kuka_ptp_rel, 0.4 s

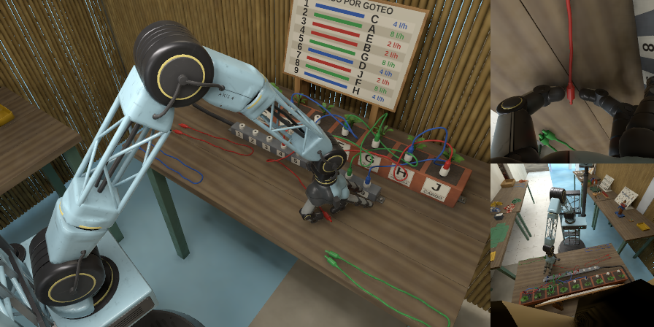R joints 12 36 -6 106 6 31 -1, 706 -201 11, 11 -4 -99, 93 -35 12, 22, tips 0 -24 158, 30 126 155, 0 21 160, -30 125 157. Torso joints 451. Base. Camera 120 -594 953, 42 56 -72, 76 -65 -6

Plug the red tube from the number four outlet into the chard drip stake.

PTP_REL {A1 0.20, A2 0.26, A3 0.16, A4 0.07, A5 0.16, A6 -0.38, A7 -0.16}
GRIP(21.8)
SET_thumb({thumb_x 0.0, thumb_y 1.8, thumb_z 0.4})
SET_index({index_x 0.0, index_y -0.5, index_z 1.2})
